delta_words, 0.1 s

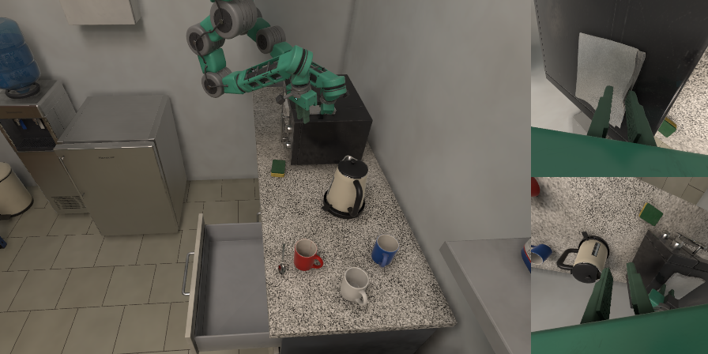R 151 659 1011, 16 98 11, -58 0 82, 24. L 267 767 1265, -2 80 61, 1 61 -80, 22. Base. Camera 1953, 1 69 73, 100 -1 0

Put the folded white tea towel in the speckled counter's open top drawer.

L right 0 tipaway 0 open 2
